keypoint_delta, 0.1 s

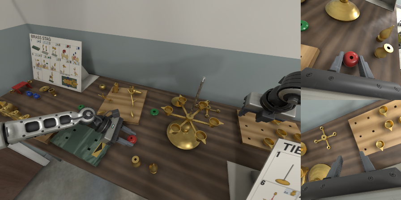R 377 373 287, 18 93 33, 88 0 -47, 48. L -83 504 261, 75 66 -10, -13 0 -99, 40. Base. Head 8 45. Camera 527, 0 71 71, 100 0 0

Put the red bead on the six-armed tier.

R500500500 L500460500505500539495500461 B500500500
